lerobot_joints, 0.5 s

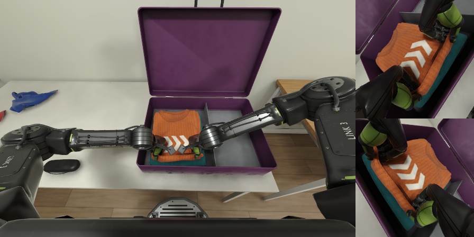R joints 89 28 -127 118 44 -55 88, 358 -84 70, -26 -12 -96, 89 35 -29, 1, tips 21 30 124, 21 48 125, 3 44 124, -12 47 121, -28 49 109. L joints 60 39 -95 119 40 -73 65, 352 91 68, -28 12 -95, -89 36 30, 4, tips 15 -27 124, 21 -46 124, 5 -46 124, -12 -47 122, -28 -49 110. Torso joints 473. Base. Head 0 52. Camera 99 0 674, 61 0 -79, 0 -100 0
{"right_j1.pos": 88.6, "right_j2.pos": 28.2, "right_j3.pos": -127.5, "right_j4.pos": 117.7, "right_j5.pos": 44.3, "right_j6.pos": -55.3, "right_j7.pos": 87.8, "right_grip.pos": 1, "right_thumb_x.pos": 21.2, "right_thumb_y.pos": 30.0, "right_thumb_z.pos": 123.6, "right_index_x.pos": 21.4, "right_index_y.pos": 48.3, "right_index_z.pos": 125.0, "right_middle_x.pos": 3.4, "right_middle_y.pos": 43.9, "right_middle_z.pos": 123.8, "right_ring_x.pos": -12.5, "right_ring_y.pos": 46.9, "right_ring_z.pos": 121.4, "right_little_x.pos": -28.0, "right_little_y.pos": 48.8, "right_little_z.pos": 109.4, "left_j1.pos": 60.3, "left_j2.pos": 38.9, "left_j3.pos": -94.6, "left_j4.pos": 118.6, "left_j5.pos": 40.1, "left_j6.pos": -72.9, "left_j7.pos": 65.1, "left_grip.pos": 4, "left_thumb_x.pos": 14.6, "left_thumb_y.pos": -26.7, "left_thumb_z.pos": 123.8, "left_index_x.pos": 20.6, "left_index_y.pos": -46.3, "left_index_z.pos": 124.3, "left_middle_x.pos": 5.1, "left_middle_y.pos": -45.5, "left_middle_z.pos": 124.2, "left_ring_x.pos": -12.5, "left_ring_y.pos": -47.0, "left_ring_z.pos": 121.8, "left_little_x.pos": -28.0, "left_little_y.pos": -48.8, "left_little_z.pos": 109.7, "t1.pos": 472.8, "forward.pos": 0.0, "left.pos": 0.0, "turn_left.pos": 0.0, "pan.pos": 0.1, "tilt.pos": 51.9}

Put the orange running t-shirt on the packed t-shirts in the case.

{"right_j1.pos": 87.8, "right_j2.pos": 29.7, "right_j3.pos": -127.6, "right_j4.pos": 121.1, "right_j5.pos": 39.8, "right_j6.pos": -57.3, "right_j7.pos": 90.3, "right_grip.pos": 0, "right_thumb_x.pos": 19.8, "right_thumb_y.pos": 64.9, "right_thumb_z.pos": 107.1, "right_index_x.pos": 18.4, "right_index_y.pos": 26.5, "right_index_z.pos": 113.8, "right_middle_x.pos": 5.3, "right_middle_y.pos": 36.5, "right_middle_z.pos": 119.2, "right_ring_x.pos": -12.5, "right_ring_y.pos": 46.8, "right_ring_z.pos": 121.4, "right_little_x.pos": -27.5, "right_little_y.pos": 49.6, "right_little_z.pos": 109.4, "left_j1.pos": 58.7, "left_j2.pos": 40.5, "left_j3.pos": -95.2, "left_j4.pos": 121.6, "left_j5.pos": 36.8, "left_j6.pos": -73.0, "left_j7.pos": 67.1, "left_grip.pos": 0, "left_thumb_x.pos": 19.6, "left_thumb_y.pos": -65.9, "left_thumb_z.pos": 106.7, "left_index_x.pos": 18.6, "left_index_y.pos": -26.7, "left_index_z.pos": 113.5, "left_middle_x.pos": 5.1, "left_middle_y.pos": -36.0, "left_middle_z.pos": 118.6, "left_ring_x.pos": -12.4, "left_ring_y.pos": -47.2, "left_ring_z.pos": 121.6, "left_little_x.pos": -27.9, "left_little_y.pos": -48.8, "left_little_z.pos": 109.7, "t1.pos": 472.6, "forward.pos": 0.0, "left.pos": -0.1, "turn_left.pos": 0.0, "pan.pos": -0.1, "tilt.pos": 52.0}
